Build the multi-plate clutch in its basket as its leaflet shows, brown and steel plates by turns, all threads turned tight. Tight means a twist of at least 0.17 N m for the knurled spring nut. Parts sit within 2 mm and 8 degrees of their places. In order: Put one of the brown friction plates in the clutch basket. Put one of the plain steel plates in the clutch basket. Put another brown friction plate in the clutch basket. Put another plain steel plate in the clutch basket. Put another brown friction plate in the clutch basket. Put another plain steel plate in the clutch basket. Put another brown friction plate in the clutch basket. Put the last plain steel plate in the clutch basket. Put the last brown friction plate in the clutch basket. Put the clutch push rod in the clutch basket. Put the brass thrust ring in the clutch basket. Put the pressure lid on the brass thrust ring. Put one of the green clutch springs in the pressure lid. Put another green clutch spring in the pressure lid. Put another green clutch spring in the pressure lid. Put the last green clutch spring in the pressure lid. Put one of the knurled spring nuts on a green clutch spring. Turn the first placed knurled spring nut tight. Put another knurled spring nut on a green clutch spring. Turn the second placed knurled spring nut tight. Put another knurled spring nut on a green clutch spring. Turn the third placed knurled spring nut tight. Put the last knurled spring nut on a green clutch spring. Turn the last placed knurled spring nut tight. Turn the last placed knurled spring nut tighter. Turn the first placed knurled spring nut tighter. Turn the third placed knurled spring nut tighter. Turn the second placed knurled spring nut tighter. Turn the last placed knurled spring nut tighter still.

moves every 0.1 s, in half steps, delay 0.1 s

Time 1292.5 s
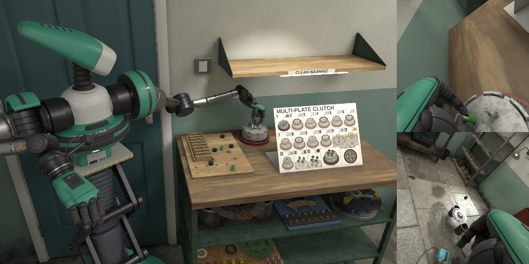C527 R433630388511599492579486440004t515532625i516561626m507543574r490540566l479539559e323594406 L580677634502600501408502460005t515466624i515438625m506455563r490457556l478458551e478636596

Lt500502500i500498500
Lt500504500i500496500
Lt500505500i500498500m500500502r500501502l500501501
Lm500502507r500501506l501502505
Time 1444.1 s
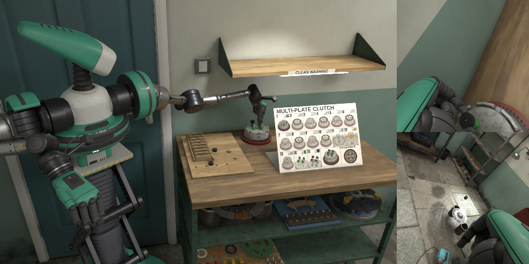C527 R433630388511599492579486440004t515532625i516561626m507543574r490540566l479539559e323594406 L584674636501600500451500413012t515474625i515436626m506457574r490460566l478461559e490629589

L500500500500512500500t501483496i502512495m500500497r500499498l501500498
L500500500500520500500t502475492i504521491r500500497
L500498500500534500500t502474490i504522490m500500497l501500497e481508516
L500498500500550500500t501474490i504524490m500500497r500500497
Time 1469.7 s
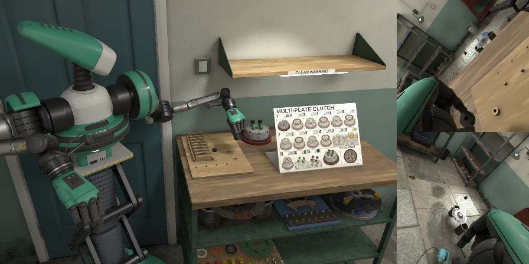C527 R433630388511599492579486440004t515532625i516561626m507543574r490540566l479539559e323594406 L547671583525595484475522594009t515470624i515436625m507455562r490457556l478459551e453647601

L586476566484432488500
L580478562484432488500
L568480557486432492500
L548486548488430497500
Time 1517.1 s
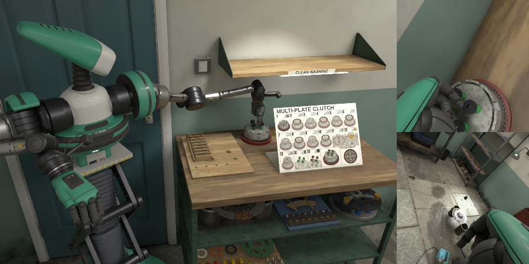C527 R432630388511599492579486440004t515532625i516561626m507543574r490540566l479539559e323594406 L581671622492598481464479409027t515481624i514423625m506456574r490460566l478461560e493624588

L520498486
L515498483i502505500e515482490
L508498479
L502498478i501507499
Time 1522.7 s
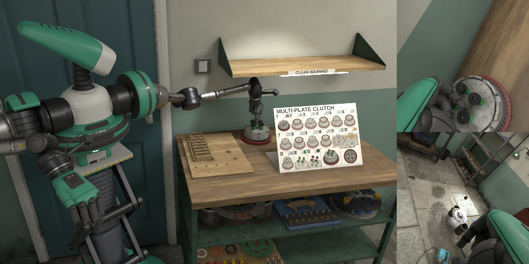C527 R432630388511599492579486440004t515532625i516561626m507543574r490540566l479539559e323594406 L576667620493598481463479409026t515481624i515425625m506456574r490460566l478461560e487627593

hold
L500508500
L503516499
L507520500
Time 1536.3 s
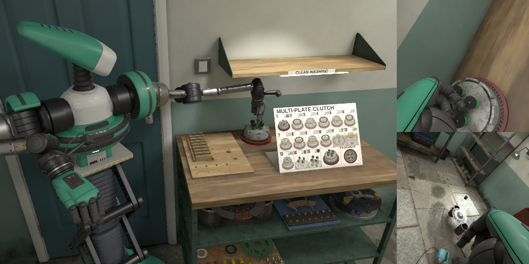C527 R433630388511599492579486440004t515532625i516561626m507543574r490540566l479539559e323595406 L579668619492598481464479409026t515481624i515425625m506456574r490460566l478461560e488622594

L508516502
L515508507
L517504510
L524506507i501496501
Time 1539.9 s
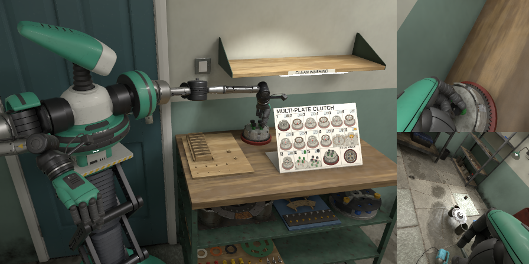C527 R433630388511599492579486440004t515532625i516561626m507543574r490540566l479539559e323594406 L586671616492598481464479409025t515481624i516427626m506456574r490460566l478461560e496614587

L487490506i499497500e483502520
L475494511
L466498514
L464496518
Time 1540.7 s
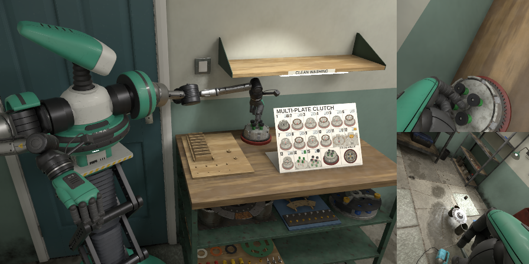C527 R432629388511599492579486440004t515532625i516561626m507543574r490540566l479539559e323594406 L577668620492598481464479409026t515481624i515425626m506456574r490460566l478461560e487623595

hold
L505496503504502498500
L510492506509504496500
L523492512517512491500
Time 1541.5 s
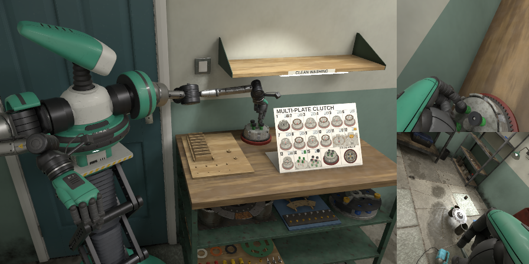C527 R433630388511599492579486440004t515532625i516561626m507543574r490540566l479539559e323594406 L584666624499600498453497412026t515481624i515425626m506456574r490460566l478461560e487623595

L503500502504502498500
L500500500
L500500500500500500500
hold
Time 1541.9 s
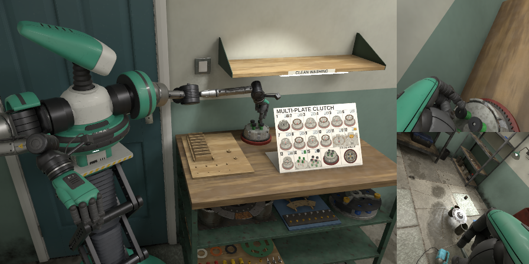C527 R433630388511599492579486440004t515532625i516561626m507543574r490540566l479539559e323594406 L585666625500600501451501413026t515481624i515425626m506456574r490460566l478461560e487623595

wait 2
Lt500504501i500495501m500500504
Lt500513502i503485502m499495523
Lt500523501i505480501m498472544
Lt500525498i506478498m498448543
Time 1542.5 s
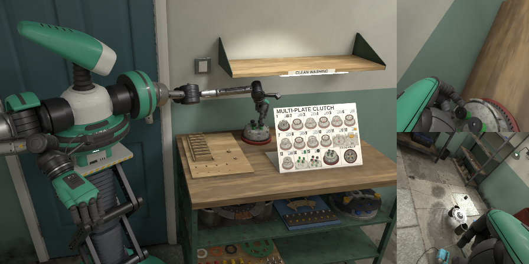C527 R433630388511599492579486440004t515532625i516561626m507543574r490540566l479539559e323594406 L585666625500600500451500413035t515487625i516418627m507457583r490460566l478461560e487622595

Lt500517497i506485497m499449524
Lm503465506
Lm502484500
hold
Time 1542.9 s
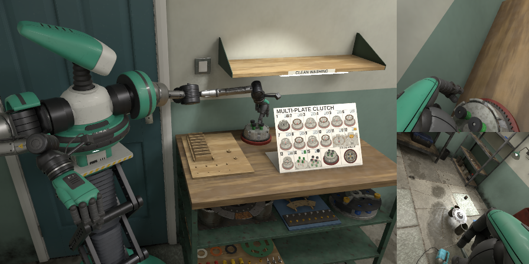C527 R433630388511599492579486440004t515532625i516561626m507543574r490540566l479539559e323594406 L585666625500600500451500413096t515511623i523395625m505400626r490460566l478461560e487622595

Lt500498501i500503501m501503500
L499500502t500492501i500508501m500510500
Lt500489501i500512501m500511500
Lt500487501i500511500m500511500
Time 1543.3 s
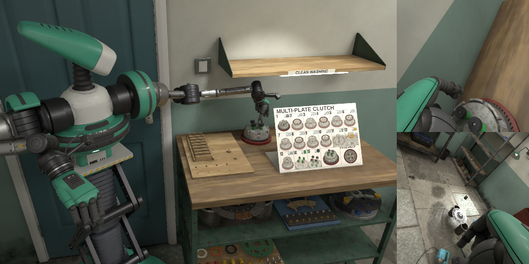C527 R433630388511599492579486440004t515532625i516561626m507543574r490540566l479539559e323594406 L585666625500600500451500413096t515510624i524399626m506399626r490460566l478461560e487623595

L500500500i500510500m500512500
Li500510500m500512500
Lt500497499i500510500m500512500
Lt500492499i500510499m500512499
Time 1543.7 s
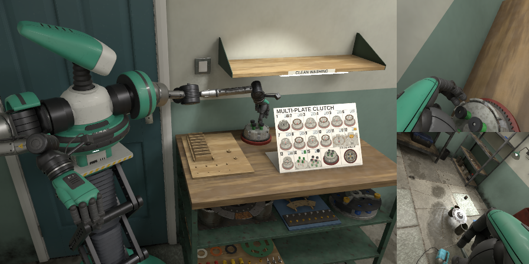C527 R433630388511599492579486440004t515532625i516561626m507543574r490540566l479539559e323594406 L585667625500600500451500413067t515496625i524414626m506415626r490460566l478461560e487623595

Lt500491500i500511500m500511500
Lt500491500i500505500m500505500
Lt500490500i500505500m500503500
Lt500490500i500504500
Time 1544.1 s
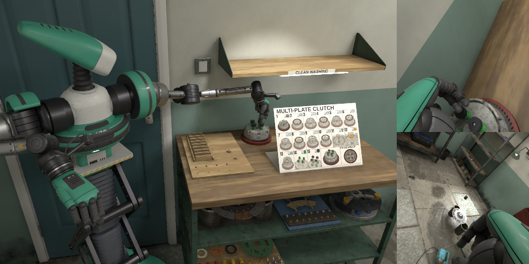C527 R433630388511599492579486440004t515532625i516561626m507543574r490540566l479539559e323594406 L585667625500600500451500413045t515487625i524426626m506428625r490460566l478461560e487623595

Lt500499499m500503499
Lt500495499i500505499m500505499r500500498l501500498
Lt500499500i500501500m501500500r499500500l501500500
Lt500493499i500502499m500501500r500500499l501500500
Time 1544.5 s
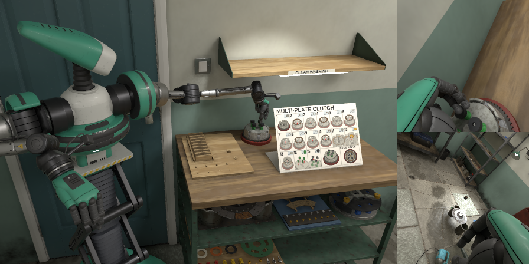C527 R433630388511599492579486440004t515532625i516561626m507543574r490540566l479539559e323594406 L585667625500600500451500413034t515480624i524431625m506431625r490460566l478461559e487623595

Lt500499500i500498500m500498501r500500501l500500501
L500502500
hold
L500502500
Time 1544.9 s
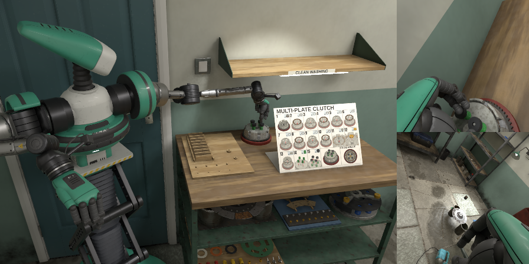C527 R433630388511599492579486440004t515532625i516561626m507543574r490540566l479539559e323594406 L585667625500600500451500413031t515477624i524430625m506430625r490460566l479461560e487623595

hold
hold
L498502499
hold
hold
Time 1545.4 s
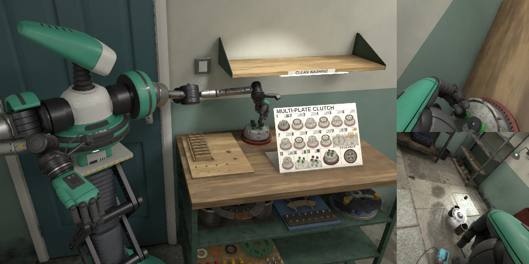C527 R433630388511599492579486440004t515532625i516561626m507543574r490540566l479539559e323594406 L585667625500600500451500413032t515477624i524430625m506430625r490460566l479461560e487623595

L500500500
hold
L500502500
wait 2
L500500500
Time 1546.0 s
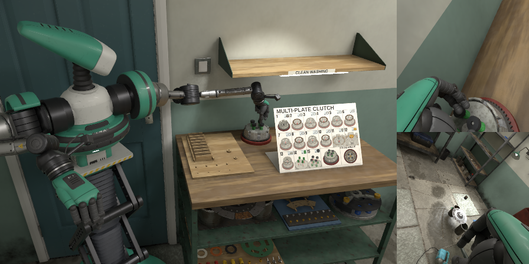C527 R433630388511599492579486440004t515532625i516561626m507543574r490540566l479539559e323594406 L585668625500600500451500413032t515477624i524430625m506430625r490460566l479461560e487623595

L500502500
hold
hold
L500500500
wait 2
L500500500
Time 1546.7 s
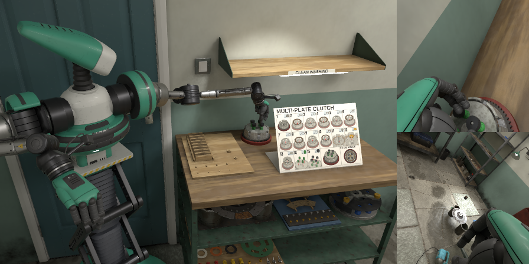C527 R433630388511599492579486440004t515532625i516561626m507543574r490540566l479539559e323594406 L585668625500600500451500413032t515477624i524430625m506430625r490460566l479461560e487623595

hold
L500500500500502500500t500498500i500502500m500502500
L498502499500512500500t500497500i500501500m500502499
L497504498500524500500t500492499i500503500m500504499r500500498l500500498
L497506501500530500500t500499500i500499500m500501500r500500499l501500500
L499510502498528499500t500496499i500502499m500503499l500500499
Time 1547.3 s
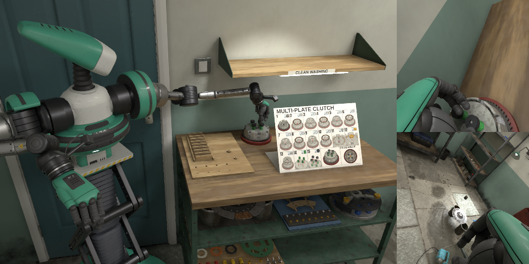C527 R433630388511599492579486440004t515532625i516561626m507543574r490540566l479539559e323594406 L584669624500600500441500419024t515472624i524432625m506433625r490460565l478461559e485625596

L499516502498522499500t500503501i500500501m500499501r500500501l500500501
L500518500500518500500i500500501
L500516500500514500500
L500514500500510500500m500499500
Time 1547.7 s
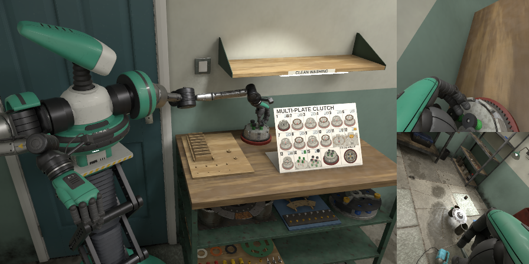C527 R433630388511599492579486440004t515532625i516561626m507543574r490540566l479539559e323594406 L584672625500600500429500429027t515474624i524432626m506433626r490460566l478461559e482628597

L498508499
hold
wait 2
Lt500494500i500506500m500505500
hold
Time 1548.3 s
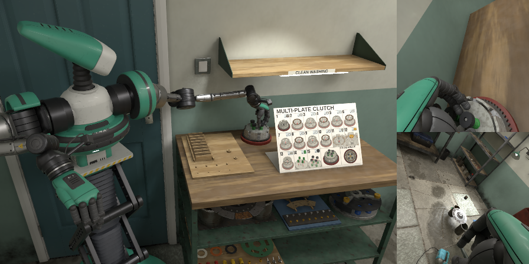C527 R433630388511599492579486440004t515532625i516561626m507543574r490540566l479539559e323594406 L584674625500600500427500431028t515475625i524432626m506432625r490460566l478461560e481629597

Lt500494500i500507500m500505500
Lt500500499i500507500m500506500
Li500502499m500503499
Lt501486496i499507497m500505497r500500499l501500499
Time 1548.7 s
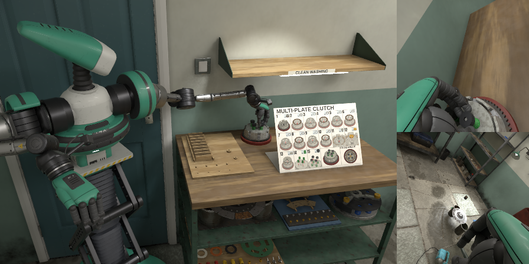C527 R433630388511599492579486440004t515532625i516561626m507543574r490540566l479539559e323594406 L584674624500600500427500431019t515472625i524438627m506437626r490460566l478461560e481629597

Lt502473491i498511495m499509495r500500497l501500497
Lt504465487i497515494m499513494
L500498500500502500500t504467487i497516494r500500497l501500497
L502498501500504500500r500500497
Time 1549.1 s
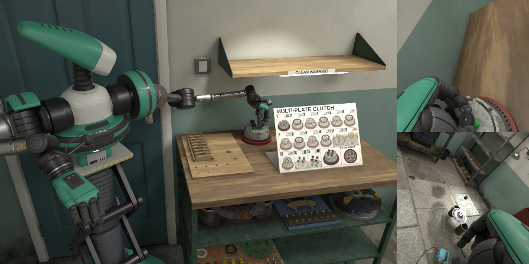C527 R433630388511599492579486440004t515532625i516561626m507543574r490540566l479539559e323594406 L584674624500600500427500431016t515470624i524439625m506439625r490460563l479461557e481629597

L502500501500504500500l500500498
L502500501500504500500r500500497l500500498
L500498500500508500500
L502498501501514498500r500499497l500499498
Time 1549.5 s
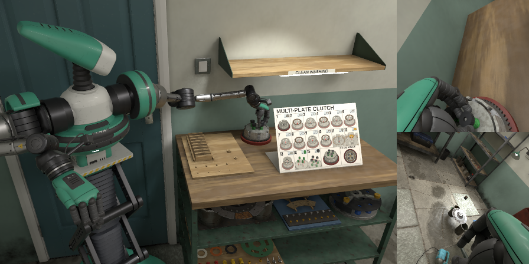C527 R432630388511599492579486440004t515532625i516561626m507543574r490540566l479539559e323594406 L584674624500600500425500433016t515470624i524439625m506439625r490460560l479461554e481629597

L502500501500530500500
L500500500500554500500t504471488i497515494m500511495l500499498e487500511
L500500500500570500500t504473490i498514495m500509496r500499498
L500500500500574500500t503476491i498513495m500508496l500499499
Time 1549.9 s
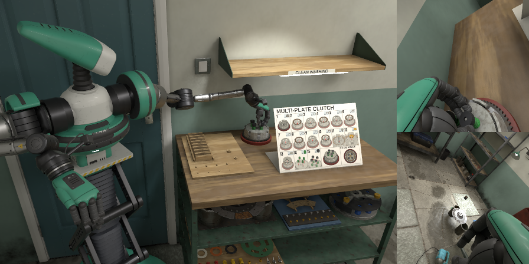C527 R433630388511599492579486440004t515532625i516561626m507543574r490540566l479539559e323594406 L584674625500600500412500452015t515469624i524439626m506440625r490459558l479460552e479630599

L501500498498576499500t503474490i498514495m499509496r499499499
L501500498500576500500t503471489i497516494m499511495r499498499l500499499
L501500498500560500500t504469487i497517494m499512495
L501500498500532500500
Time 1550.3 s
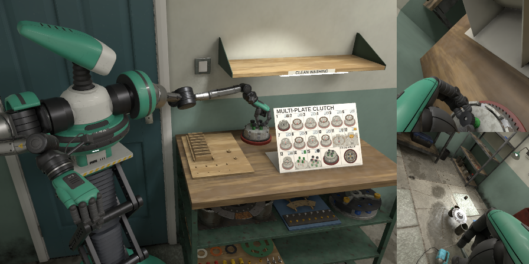C527 R432630388511599492579486440004t515532625i516561626m507543574r490540566l479539559e323594406 L584674625500600500400500503015t515469624i524438626m506439625r490458556l478459551e482627597

hold
hold
hold
Lt502483495i498509497m500506497
Lt500499500i500501500m500501500
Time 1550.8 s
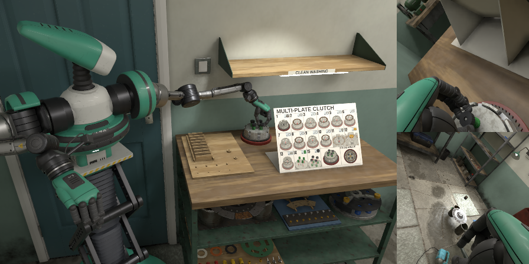C527 R432630388511599492579486440004t515532625i516561626m507543574r490540566l479539559e323594406 L584674625500600499402500517015t515469624i525439626m505440625r490457556l478458550e486624595

Lt500501500i500499500m500499500
Lt500501500i500498500m500498500
Lt500501500i500497500m500498500
Lt500501500i500497500m500497500
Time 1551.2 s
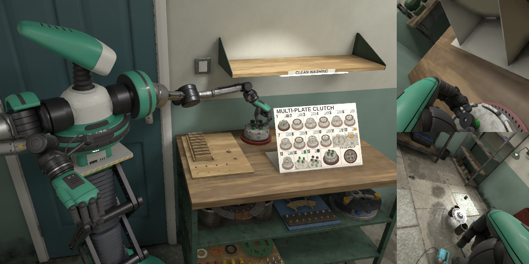C527 R433630388511599492579486440004t515532625i516561626m507543574r490540566l479539559e323594406 L584674624500600500402500517020t514473625i525437626m505438625r490457556l478458550e486624595

Lt501503499i500495500m500495500r500502504l500501503
hold
Lt500501499m501497500r500502507l501502506
Li499500499l501501503
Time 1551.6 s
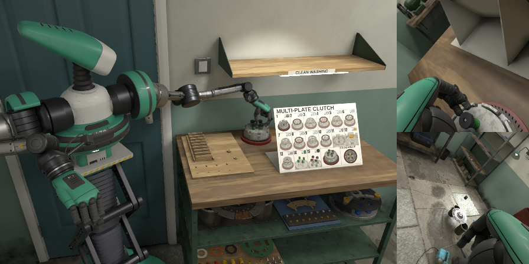C527 R433630388511599492579486440004t515532625i516561626m507543574r490540566l479539559e323594406 L585674624500600500402500517027t515475624i525432626m505433625r490459559l478459553e486624595

L499498502500496500500r500500504
L500498500500488500500t500500501i499500500r500500502l500500502
L500500500500470500500r500500502
L498500499500444500500r500500502
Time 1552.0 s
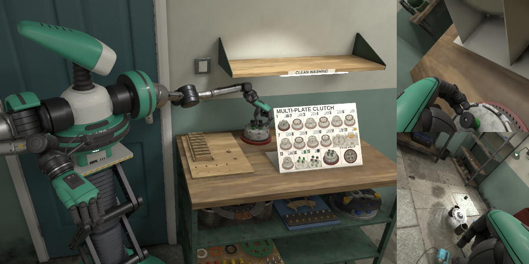C527 R433630388511599492579486440004t515532625i516561626m507543574r490540566l479539559e323594406 L584674625500600500401500514028t515475624i524432625m506432625r490459564l478460556e485625596

L498500499500428500500l501500502
L500498500501422498500
L500498500501420498500t501501500
L501500498500420500500
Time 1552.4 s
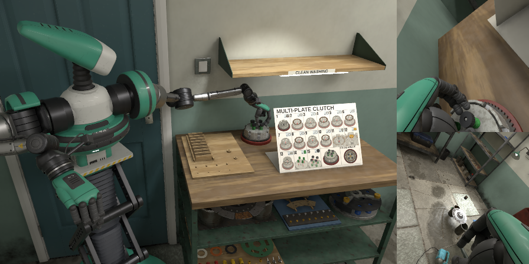C527 R432630388511599492579486440004t515532625i516561626m507543574r490540566l479539559e323594406 L584674625500600500408500461027t515474625i523432625m506432625r490459566l479461559e479629599

L503500499500438500500
L502498501501468498500e513488498
hold
hold
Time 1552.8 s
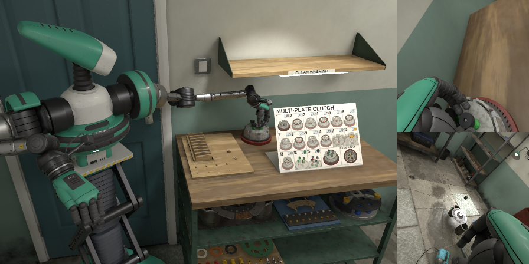C527 R433630388511599492579486440004t515532625i516561626m507543574r490540566l479539559e323594406 L584674625500600500427501431027t515474624i523432625m506432625r490459566l479461559e481628598

hold
hold
Lt500497500i500503500m500502500
Lt500495500i500505500m500505500
Lt500495500i500505500
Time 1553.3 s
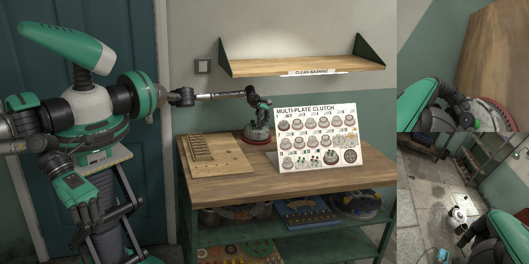C527 R433630388511599492579486440004t515532625i516561626m507543574r490540566l479539559e323594406 L584674625500600500427500432026t515474624i523432626m506432625r490459566l479461559e481628598

Lt500500499i500505500m500505500
Lt500501500i500505500m500505500
Li500501500m500502500
Lt501486497i499505498m500503498r500500499l500500499
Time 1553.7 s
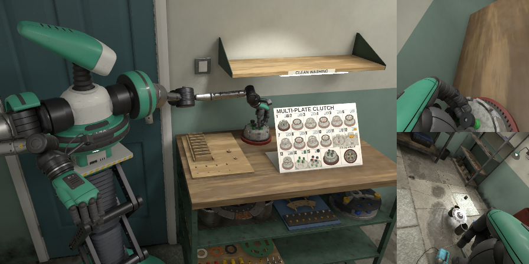C527 R433630388511599492579486440004t515532625i516561626m507543574r490540566l479539559e323594406 L584674625501600500427501432020t515473624i524438626m506438625r490459566l479461559e481628598

Lt502474492i499510496m499508496r500500497l500500497
Lt503467487i498514495m499513494
L500498500500502500500i498514494r500500497l501500497
L500498500500504500500i497515494m499514493r500500497
L500498500500504500500t502472489i498514495m500512494l501499498
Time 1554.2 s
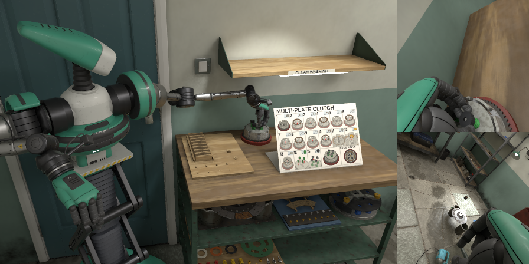C527 R433630388511599492579486440004t515532625i516561626m507543574r490540566l479539559e323594406 L584674624500600500427500432016t516470624i524439625m506439625r490460563l479460556e481628598

L500498500500506500500t501478493i498510497m500510496r500500497l500500498
L500498500500512500500l500500498
L500498500500520500500t501478492r500499497l500500498
L500500500500540500500i498511496l500499498
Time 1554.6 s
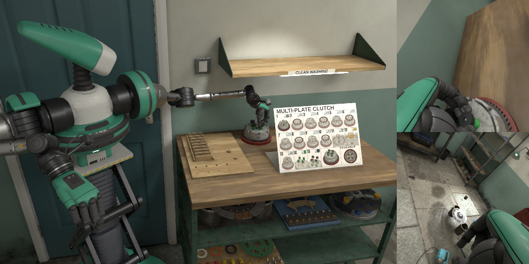C527 R433630388511599492579486440004t515532625i516561626m507543574r490540566l479539559e323594406 L584674624500600500423500436016t516470624i524439625m506439625r490460560l479460554e480628599

L500500500499562502500
L499500502499574502500r500499498l500499499
L499500502498576499500
L500500500498576499500
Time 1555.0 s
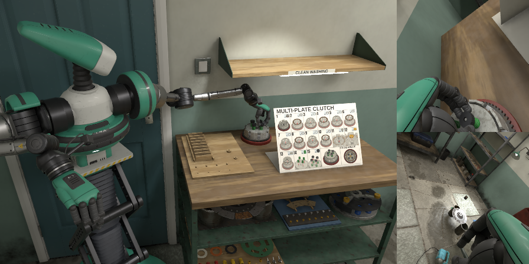C527 R433630388511599492579486440004t515532625i516561626m507543574r490540566l479539559e323594406 L584674624499600500405499470016t516470624i524439625m506439625r490459557l478459552e479629599

L501500498500572500500t501476492i498513496r500499499
L501500498500546500500t500478493m500508497
L499498497500520500500t500475491i498514495m500509496l500499500
Lt501472489i498516494m500510495
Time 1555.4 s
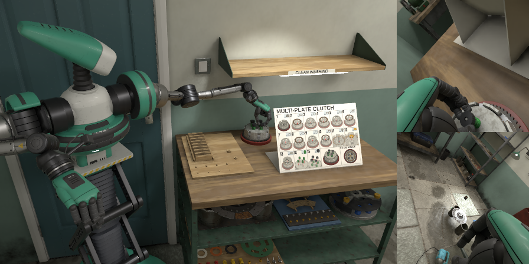C527 R433630388511599492579486440004t515532625i516561626m507543574r490540566l479539559e323594406 L584674625500600499401500515016t516470624i523438626m506441624r490458556l478459551e485624596

L499500497502500501500t501469487i498517493m500511494
hold
Lm499511495
Lt501477492i497512496m499508497
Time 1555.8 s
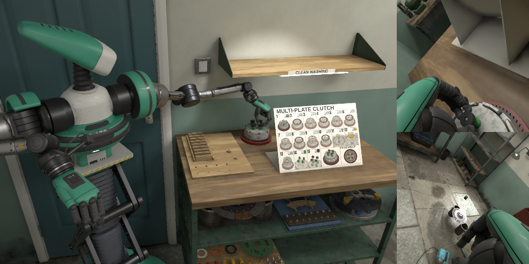C527 R433630388511599492579486440004t515532625i516561626m507543574r490540566l479539559e323594406 L585674625500600500401500517015t516470624i524439625m507441624r490457556l478458551e486624595

Lt501492498i499504499m500503499
Lt501501500i500499500m501500500
Lt501501500m501499500
Lt501501500i500498500m500498500
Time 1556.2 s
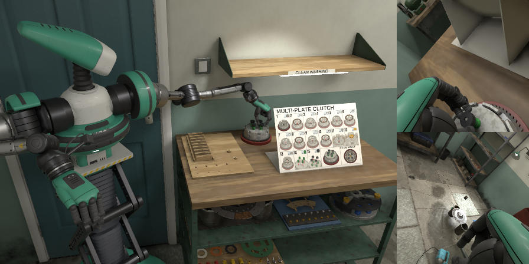C527 R433630388511599492579486440004t515532625i516561626m507543574r490540566l479539559e323594406 L585674625500600500401500517018t515472625i524437626m507439625r490457556l478458551e486624595

Lt501501500i500498500
Lt501504500i500495500m500495500r500501502l500501501
Lm500494500r500503503l500500503
Lt500501500r500502506l500501504
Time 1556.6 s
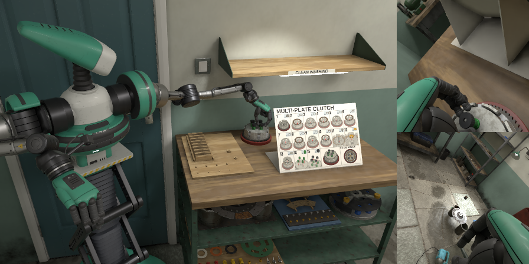C527 R432630388511599492579486440004t515532625i516561626m507543574r490540566l479539559e323594406 L585674624500600500401500517025t516474625i524434626m507435625r490458557l478458552e486624595

Lr500501504l501502506
Lt499501500i499500500r500500503l501502504
L499500502500492500500r500500502l500500502
L499500502500482500500r500500502l500500502
